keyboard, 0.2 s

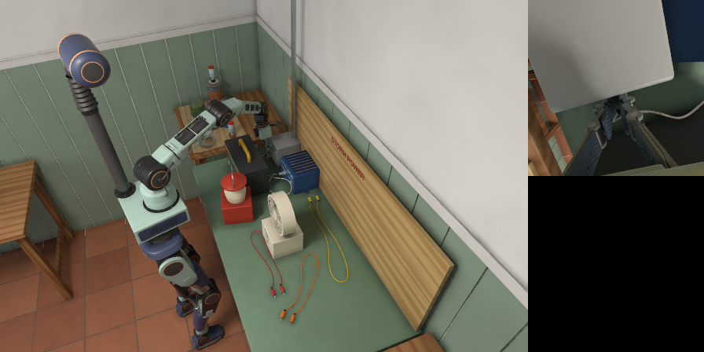R -47 1284 1544, 11 99 -5, 33 -8 -94, 12. Base. Camera 2149, -4 69 73, 100 5 0

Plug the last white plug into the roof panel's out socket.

> d7 w2 x12
